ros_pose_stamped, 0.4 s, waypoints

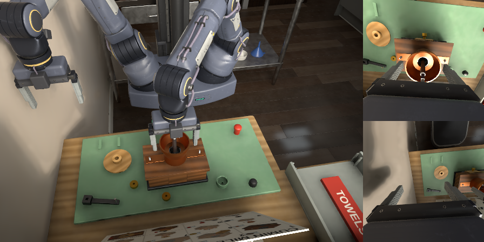R 412 -393 276, 0 0 -100, 0 100 0, 110. L 511 -94 153, 0 0 -100, 1 100 0, 106. Base. Camera 977 -151 758, -67 11 -74, 17 99 0
right_pose: {position: {x: 0.4124, y: -0.3925, z: 0.2764}, orientation: {x: 0.000, y: -1.000, z: -0.001, w: 0.001}}
right_gripper: {position: 0.1100}
left_pose: {position: {x: 0.5108, y: -0.0942, z: 0.1535}, orientation: {x: -0.004, y: -1.000, z: -0.001, w: 0.001}}
left_gripper: {position: 0.1056}
base: {forward: 0.0000, left: 0.0000, turn_left: 0.000}

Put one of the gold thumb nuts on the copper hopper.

right_pose: {position: {x: 0.4148, y: -0.3901, z: 0.2774}, orientation: {x: 0.011, y: -1.000, z: -0.001, w: 0.001}}
left_pose: {position: {x: 0.5096, y: -0.0928, z: 0.1594}, orientation: {x: -0.009, y: -1.000, z: -0.002, w: -0.002}}
left_gripper: {position: 0.1055}
base: {forward: 0.0001, left: 0.0001, turn_left: 0.000}
